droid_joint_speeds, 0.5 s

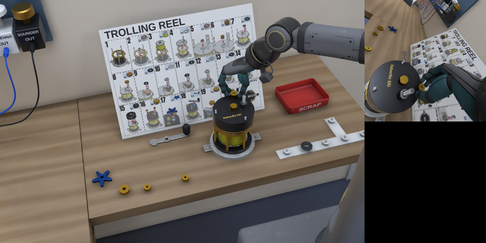R joints 57 67 82 100 -59 44 -16, 534 74 962, 0 -2 -100, 64 77 -1, 20, tips 13 23 105, 20 57 105, 5 56 105. Torso joints 578. Base. Camera -220 350 1658, 70 -13 -70, -23 -97 -6

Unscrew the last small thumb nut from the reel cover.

[-0.97, -1.00, -0.95, 0.19, -0.52, 0.13, 2.97, 0.73, 0.000, 0.000, 0.000, 0.000, 0.000, 0.000, 0.002, 0.001, 0.000, -0.002, 0.000, 0.000, 0.000]
